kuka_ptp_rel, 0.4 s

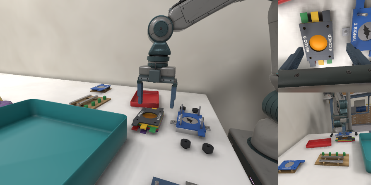R joints -6 12 8 108 -2 61 106, 484 96 75, -1 0 -100, -100 3 1, 98. Torso joints 374. Base. Camera 416 521 231, 28 -92 -28, -96 -29 2

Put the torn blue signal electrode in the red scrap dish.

PTP_REL {A1 -0.23, A2 -12.24, A3 0.25, A4 14.54, A5 1.87, A6 -2.37, A7 -0.34}
